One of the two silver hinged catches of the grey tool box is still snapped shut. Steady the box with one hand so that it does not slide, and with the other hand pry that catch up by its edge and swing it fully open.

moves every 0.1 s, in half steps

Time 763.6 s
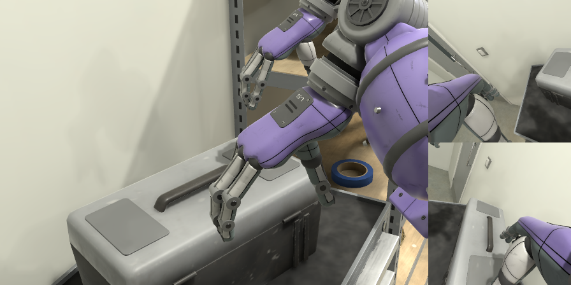C529 R525593458500600500403500477096t515488623i521606624m504606625r487607622e588600495 L512586371500600500597500524096t515512623i521394624m504394625r487393622e556575314

hold
Rt507504501i500503499m500501500
Rt537527501i501509496m500509499r500504499
Rt558557487i503525486m500522495r499513495
Rt551582467i505530479m500539482r497528485
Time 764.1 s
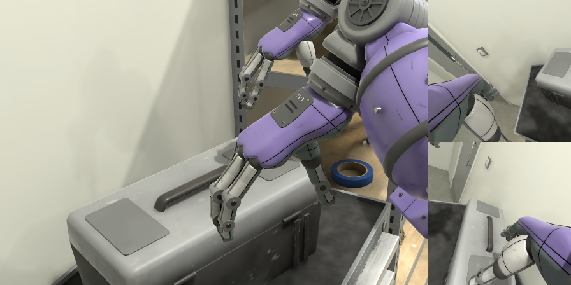C529 R525593458500600500403500477095t538501625i522610622m504612625r487609621e588600495 L512586371500600500597500524096t515512623i521394624m504394625r487393622e556575314

Rt511588453i505530475m500536479r496531480
Rt486562463i503516485r496522484
Rt480533480i501508491m501509491r498512489
Rt487513492
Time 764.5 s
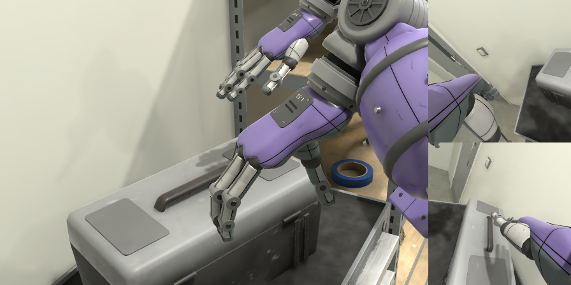C529 R525593458500600500403500477033t563599577i526641600m504652604r483643600e588600495 L512586371500600500597500524096t515512623i521394624m504394625r487393622e556575314

Rt492505498i500503496
Lt507496501i500497499m500499500
Rt497501500 Lt537474501i501491496m500491499r500496499
Lt558443487i503475486m500478495r499487495
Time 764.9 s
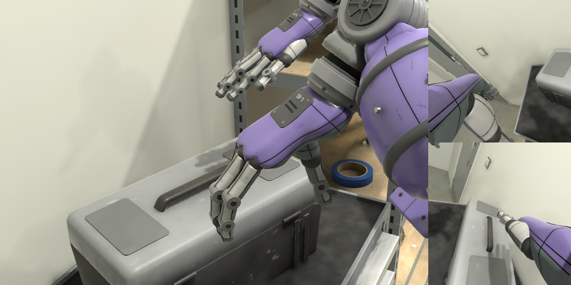C529 R525593458500600500403500477028t556604575i526641600m505653602r483645598e588600495 L512586371500600500597500524096t519510624i521393624m504393625r487393622e556576314

Lt551418467i505470479m500461483r497472485
Lt511411453i505470475m500464479r495469480
Lt486437463i503484485
Li501492491m501491491r498489489
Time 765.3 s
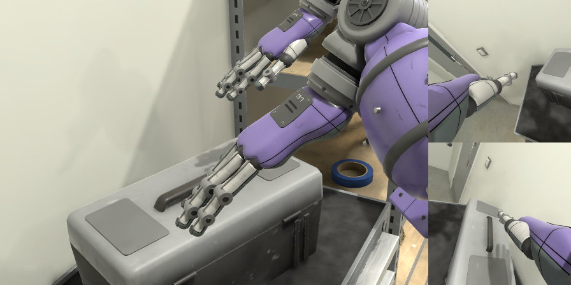C529 R525593458500600500403500477028t555604575i526641600m505653602r483645598e588600495 L512586371500600500597500524038t571408581i526360602m504350606r483360603e556575314

Lt487489495
Lt492495498i500497496
R497498499492510497500 L497500511501504502500m500499499r500499499
R493494499481524494500 L488498529502510504500
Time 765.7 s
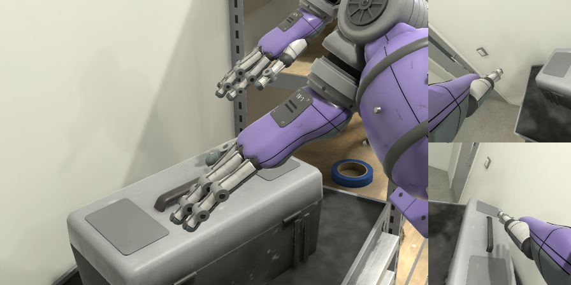C529 R525593458501600498402500479028t555604575i526641600m505653602r483645598e588600495 L512586372500600500597500523029t557397575i526359600m505347602r483356598e556576315

R486490503467542488500 L479498551503516505500t501500500
R479486504455558483500 L473500570504522507500t501500500
R471484506450570481500 L471504580505526509500
R468480507447574480500 L473508583505528509500e494500541
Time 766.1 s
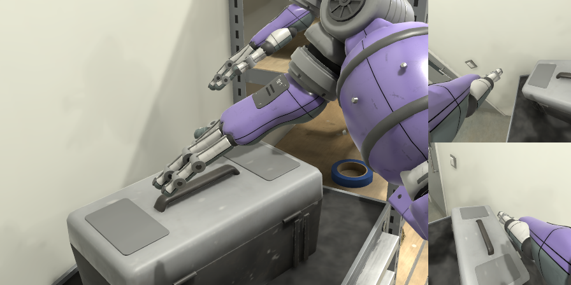C529 R521590458505594467402511517028t555604575i526641600m505653602r483645598e590596493 L507586385495600503600504508029t557397574i526359600m505346602r482355598e553577323

R463480512447574480500 L479512582505528509500t498499500e507492535
R461480516449576479500 L484514582505528511500e511488530
R457482522449578479500 L486520582505528511500e509490527
R456484525452578480500 L488522578505528511500t501500500e504496525
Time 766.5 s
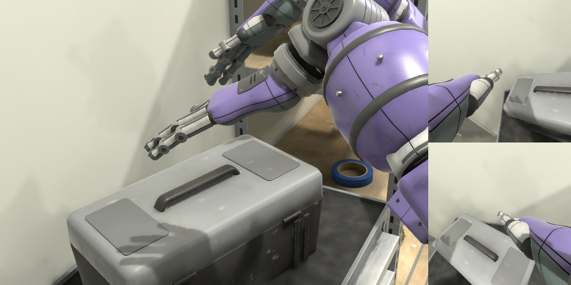C529 R513585460491576436426538555028t555604575i526641600m505653602r483645598e591589489 L503589402490599507599511488028t556396574i526359600m505346602r482355598e555575330

R455486530451580478500 L492528576505528511500e489512523
R455490534452580477500 L496530576505528511500e481524523
R453494540453580479500 L500534574505528511500t499500500e480524522
R455498543454580481500 L504536570505528509500e485518519
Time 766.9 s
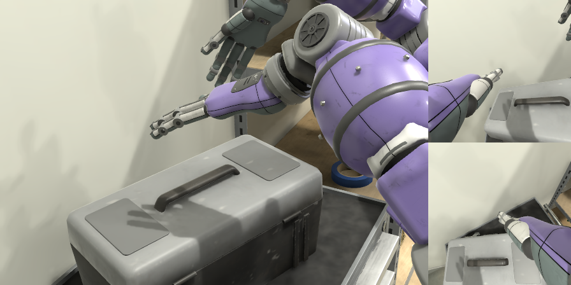C529 R502582466461555426471569567028t555604575i526641600m505653602r483645598e590583485 L502595418485598513593519469029t558397574i526359600m505346602r482355598e552578336

R458500546454582481500 L508540568505528509500t498499500e488516515
R460504550456582480500 L510540564505528509500e496508513
R464510552458580479500e476488488 L516544562505528509500e501502511
R466516556458582479500e474492493 L518546558505528511500t499500500e496506509
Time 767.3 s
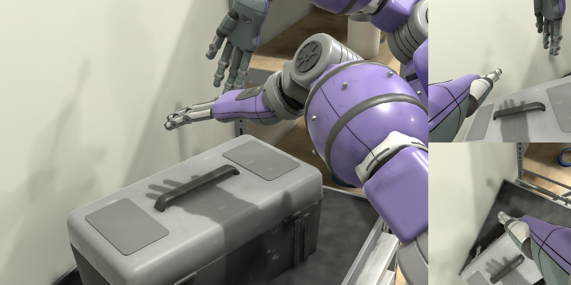C529 R492583477429542444517588544028t555604575i526641600m505653602r483645598e586578481 L504604432482597519584525451028t556396574i526359600m505346602r482355598e551580339

R470522556459584481500e478492491 L522548556505528511500e488516506
R475526553460584482500e479498498 L525548553506528508500
R480532553459584481500e477502498 L529552548505528509500
R485536555459584481500 L532552544505528509500
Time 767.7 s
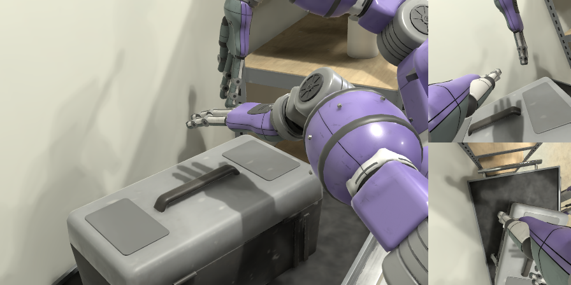C529 R487587488412540476541591503028t555604575i526641600m505653602r483645598e581577480 L508612442480595525572532438028t555396574i526359600m505346602r482355598e548584341

R491540552461584482500 L536554540505528509500
R495544547462586483500 L539556536505528509500
R499548541465582484500e487506505 L541554531505526509500
R503546537469576487500e490510507 L540550525504524507500
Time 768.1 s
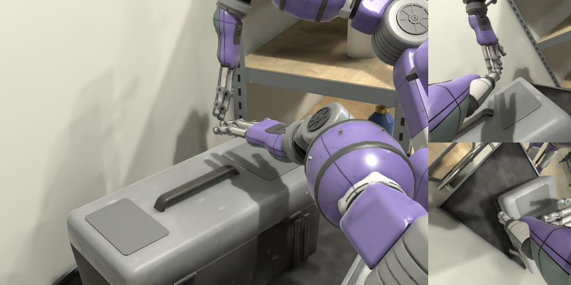C529 R485597502417552521536578449028t555604575i526641600m505653602r483645598e578577479 L517625451479592533554539425029t555396574i526359600m505346602r482355598e544589342

R504542529474562489500e493506504 L534542518503520505500
R505532518480546492500 L524532512502516504500
R503520510488528495500 L516518505504510503500
hold
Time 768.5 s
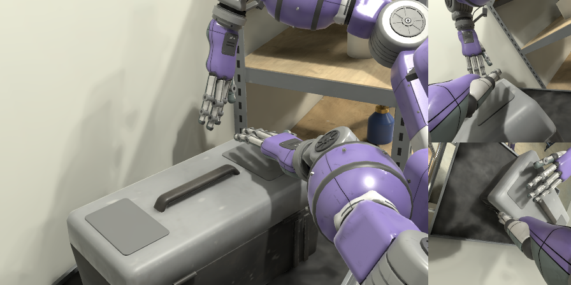C529 R486605507431561539519567428028t555604575i526641600m505653602r483645598e577578480 L522632455480591537543542420029t555396574i526359600m505346602r482355598e542593342

L500500500500500500500
R502500499500500500500
L500500500
hold
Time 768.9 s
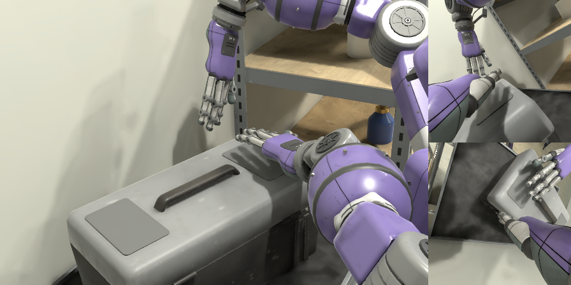C529 R487605507432562540518566427028t555604575i526641600m505653602r483645598e577577479 L522632455480591537543542420029t555396574i526359600m505346602r482355598e542593342

L499514498
L496536497
L496548497
L499546498
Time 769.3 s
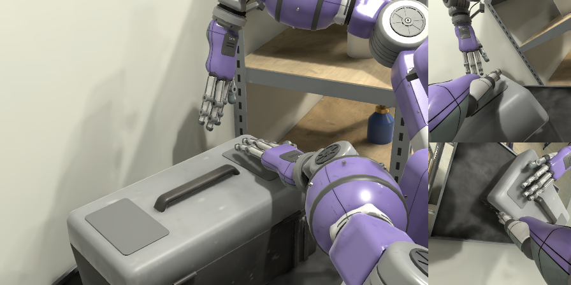C529 R487605507432562540518566427028t555604575i526641600m505653602r483645598e577577479 L522638454480591537543542420029t555396574i526359600m505346602r482355598e540596342

L499538498
L501528497
L500526500t499500500
L500528500t499500501i501503503m500502503
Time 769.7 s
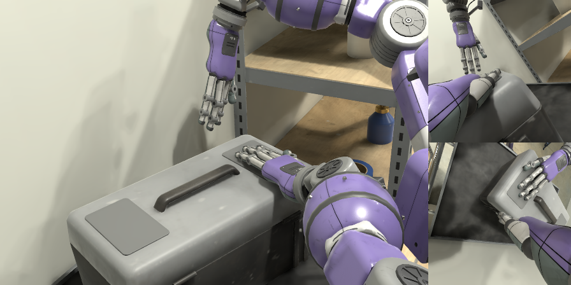C529 R487605507432562539518566427028t555604575i526641600m505653602r483645598e577577480 L522642454479590539543544421031t554395573i526355595m505345600r482354595e538600341

Lt501501501m500503503
Li501504503m500503503r500502503
Lt500501502i501502501m500504504r500503504
Lt501501502i501504503
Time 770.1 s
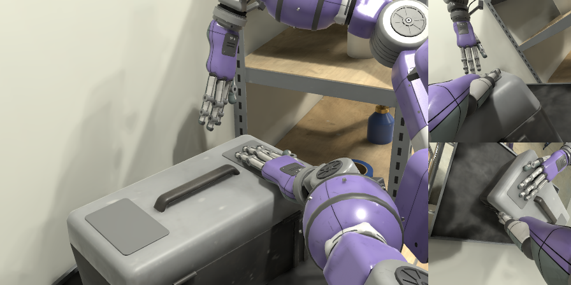C529 R487605507432562540518566428028t555604575i526641600m505653602r483645598e577577479 L522642454480590539543544421031t554395573i527355595m505345599r483353595e538600341

Li501502501r500504504
R493518499496498497500 L499530498i501505503m499504505
R486546498492494493500 L497532499t500501502i502502500r500504504
R487562497489494492500 L497532499i502502500m500505506r500504505
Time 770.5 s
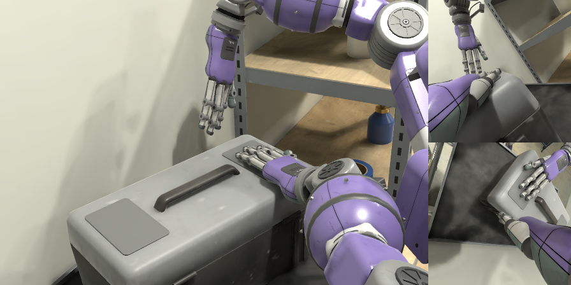C529 R486607506432563538520565427028t555604575i526641600m505653602r483645598e575579481 L522642454479590539543544422031t555395573i526355595m504345599r482353595e538600341

R495558494492496493500 Lt501502503i502500497
R503544492 Li501499497m500506507r500505506
R504532491 Lt502503503i500502502m500507508r501506507
R504524494 Lt502503503i499501504m501507508
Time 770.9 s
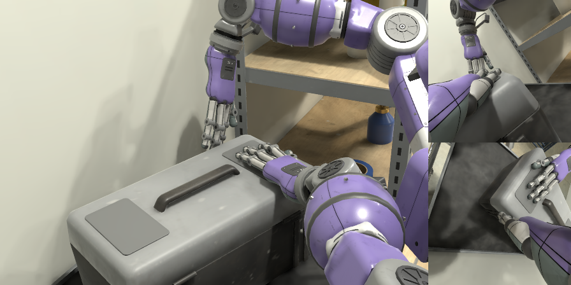C529 R486618505434567533524561424028t555604575i526641600m505652603r483645598e577582483 L522642454480590539543544421031t555395573i528355592m504345599r482353595e538600341

R501524497m500502498 Lt501503504
R499520498 Li499501503m500508508r500506507
R499516498m501505495 Li499502503m499508509
R501510497506502504500 Lr500506507
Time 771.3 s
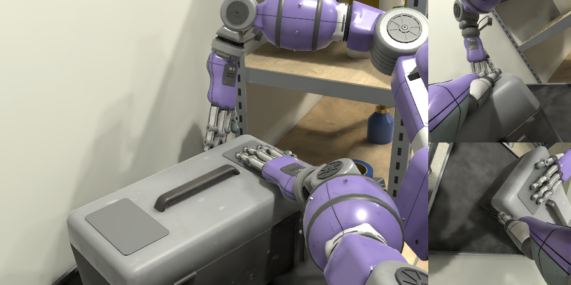C529 R487621504434567532524560424026t555604575i526641600m502649607r483645598e578583484 L522642454479589540543545422031t555396574i527355595m505345600r483354596e538600341

R506502495517508511500m503507493 Lm500508509r500506506
R512496492526514516500m504506493 Li499502503
R515494490528516519500m505505494e562480484
R513496491530514519500m505505494e560490490 Li499503504r500507507
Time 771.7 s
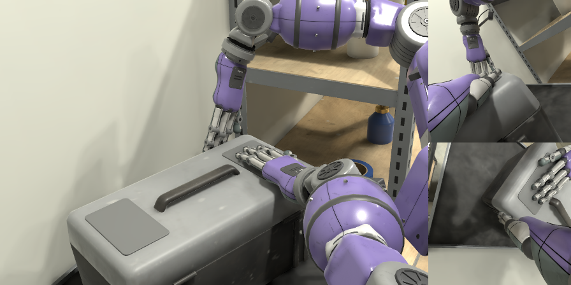C529 R489618504431556546511571430028t555604575i526641600m502652604r483645598e587579482 L522642454479589540543545422031t555396574i527355595m505345601r483354596e538601341

R512496489530514519500m506505494e554490488 Lm499509509r500507508
R512500487529514517500m506504495e548488484 Lt501502503r500507508
R512502487529514517500m507502497e543488483
R506506490525512514500m507500499e530488485 Lm500509509
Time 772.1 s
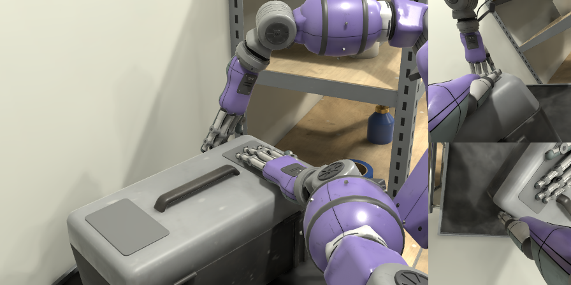C529 R492615503430540558497580441030t555604575i526641600m502656598r483645598e597579481 L522642454479589540543545422030t555396575i526356596m504346601r482355597e538601341

R500510496521508510500m508499500e520488486 Lt502502503r500507507
R493510504514506506500e508496494
R488508513e495508507 Lt503503503r501508507
R490506512504500498500m506504494 Lt499502503m501509509
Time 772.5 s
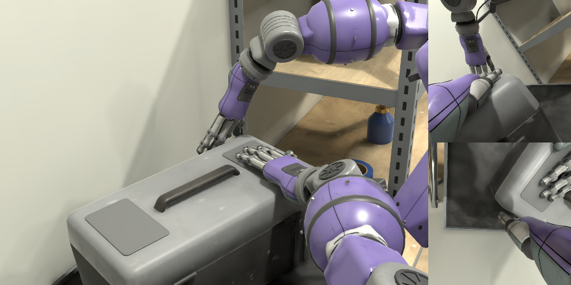C529 R492615503431530566488585448029t555604575i526641600m507654600r483645598e598579481 L522642454479589540543546422030t556396575i526356596m504346601r482355597e538601341

R493504508504498498500m503503496 L497534499t501502503m501509509
Rm502501499
Rm501499501 Lr501506507
R498502501m498500501 Li500502502m501509509
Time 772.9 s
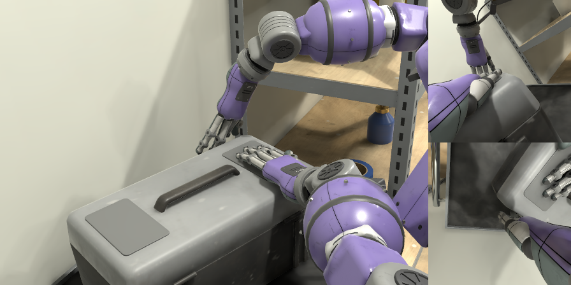C529 R492615504430530565489585449030t555604575i526641600m510656598r483645598e597580481 L522642454479589540543545422030t556396575i526356596m504347602r482355597e538601341

Lt502502503
Rm497501500 Lr501507508
R494502505499500498500m496497504 Lt502503502i500503503
R483508515492496493500e476528528 Lt500502503
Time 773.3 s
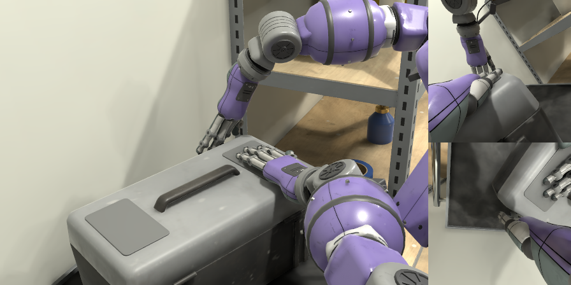C529 R492615504430530565489586449030t555604575i526641600m507657598r483645598e597580481 L522642454478589540543546422031t558397574i526356596m504346601r482355597e538601341

R471514526484490486500e457550544 Lt501502503i501503504
R467524532478488484500m499498503 Lt499501503m501509510
R470532529480488483500 Lt500502503i500504504r501507507
R476540519481488485500m500499501 L500536500t498501502
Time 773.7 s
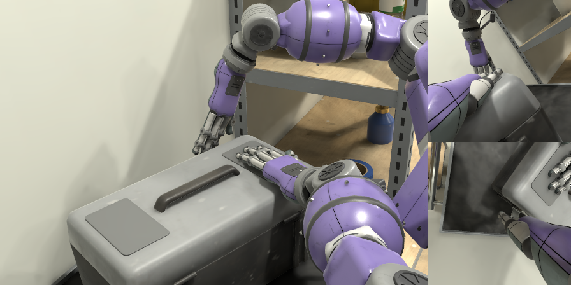C529 R486619509430545555502579438029t555604575i526641600m504654602r483645598e587589489 L522642454479589540543546422030t557397575i527356597m505346602r483355598e538601341

R481548512482490487500m500499501 Lt500502502m500508509
R488552506488492490500m500500499 L500536500t500502502m500508508r500507507
R493552504491494491500 Lt499501502m499508508
R496550500492496493500m501500499 Lt502502502i499504504r499507507
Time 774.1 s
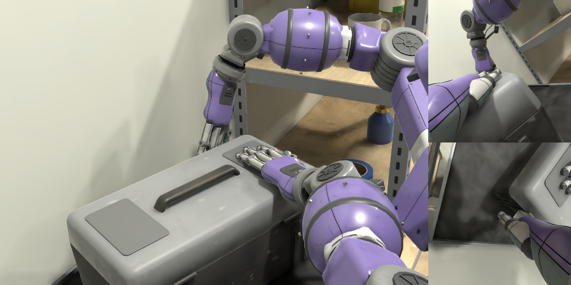C529 R484630510430556545513571431028t555604575i526641600m503652603r483645598e581595492 L522642454479589541543546422030t554396574i528357596m506346602r484355597e538601340

R497548499493496495500 Lt503502502i498504505
R500540496496498497500m501500500 Lm499509509
R504528494m501499501 Lt502502502r499507507
R504518495 Lt500501502m499509509
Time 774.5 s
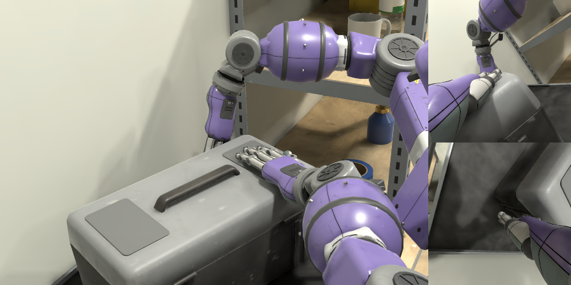C529 R484638509431559542516568429028t555604575i526641600m504652603r483645598e582597494 L522642454479589541543546422030t555396575i527356597m505346602r483355597e538601340

R501510497m501500500 Lr499507507
R498508501 Lm499509509
Lt502502502
Rm502503497
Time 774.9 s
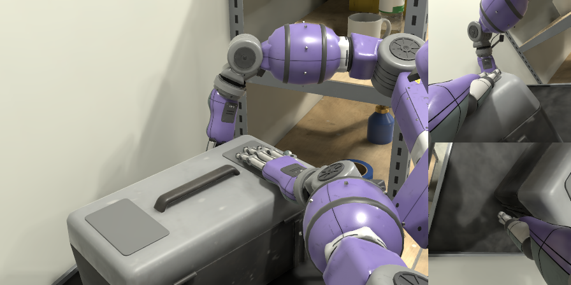C529 R485639509431559542515568429027t555604575i526641600m504649606r483645598e582598494 L522642454479589541542546422029t554396575i527356596m504346602r482355597e538601340

R498502501
Rm502504496 Lt503502502r499507508
Le493520508
Rm502505495 Le488534506
Rm502506494 L497534499m500509509r500506507e486542507
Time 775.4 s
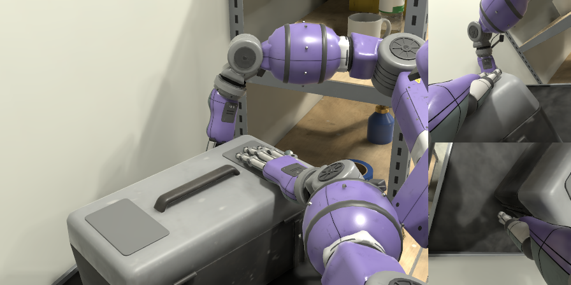C529 R485639509431559542515569429027t555604575i526641600m504650605r483645598e582597494 L522642454479589541542546422030t556396574i526356597m504347602r481355598e537604340

R493492504m502507493 L497526499t502502502r500507507e495518507
R491476509m502507491 L497512499r501509508e505490504
R493454508m501505494 L498492501r501510509e511472503
R496432505m500502497 L500472500t502502501i500504504r501506506e513466504
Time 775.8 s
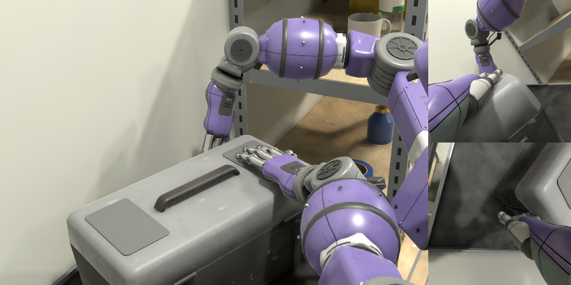C529 R483634510431560542516568429029t555604575i526641600m506655600r483645598e580597493 L522640454479589539542545421029t557397576i526358599m504349604r482358600e537604340

R498416501m499499500 L503448496t500499499m500507506e521450501
R502408495m498498502 L504428494t499498498i500498497m500505504r500499499e531432495
R508402489504502503500 L507420487t498498498i501496496m500494494r500495494e534430487
R515406486505502504500m499499500 L511422481m500491492r500494494
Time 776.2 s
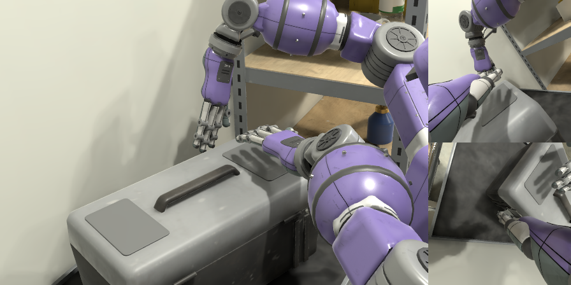C529 R484618510431560542516568429028t555604575i526641600m505652604r483645598e578590489 L522630453480591537543543420024t557397575i526360600m504356611r483361604e542592340

R520408481507504505500m500499500 L515428472t498499500m500492492r500495495
R519414477507504505500m500499500 L515438468t497499501e507484470
R521430476507504505500m500504494 L516456469t498500501
R519444477507504505500 L513470478t501500500
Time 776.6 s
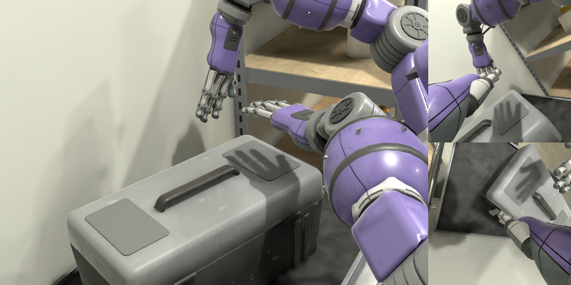C529 R488598505430554547511573432026t555604575i526641600m504647609r483645598e581581484 L526615447480591537543542420029t554396575i527357597m504347602r482355598e544587334

R514468484 L507484487
hold
Lt498499500
Rm500499500 Lt496499500
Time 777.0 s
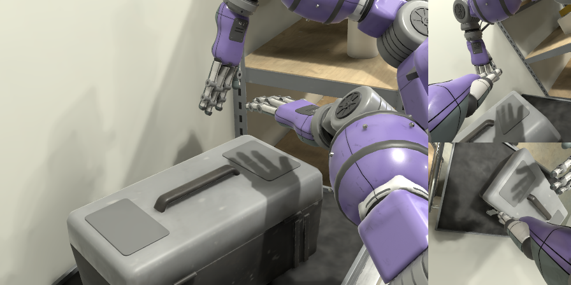C529 R490594503430552549509574434027t555604575i526641600m504650606r483645598e582579482 L527613445480591537543542420029t556396574i527357597m504347602r482355598e545586332

Rm500503496
Lt500500499
Lt503501500
hold
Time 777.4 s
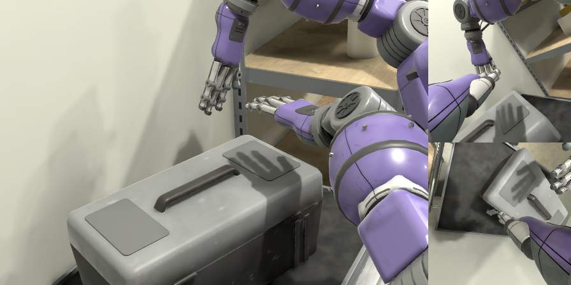C529 R490594503430552549509574434027t555604575i526641600m504650607r483645598e582579482 L527613445480591537543542420028t553395574i527357597m504347602r482355598e545586332

hold
hold
hold
hold
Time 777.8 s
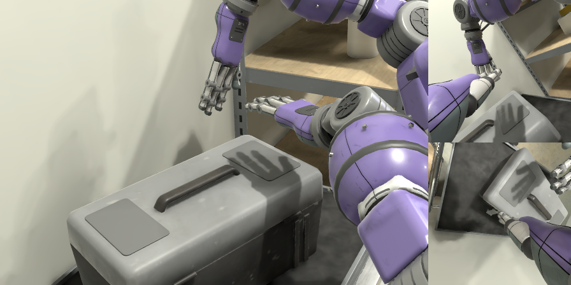C529 R490594503430552549509574434027t555604575i526641600m504650606r483645598e582579482 L527613445480591537543542420029t556396574i527357597m504347602r482355598e545586332

hold
hold
hold
hold
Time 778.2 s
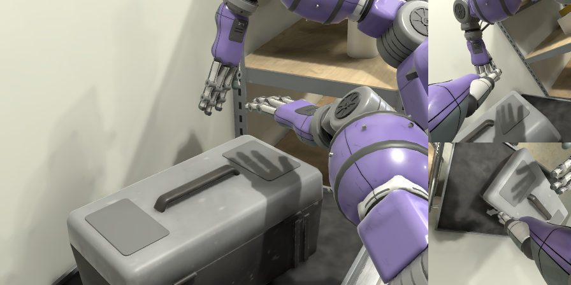C529 R490594503430552549509574434027t555604575i526641600m504650606r483645598e582579482 L527613445480591537543542420029t556396574i527357597m504347602r482355598e545586332

done
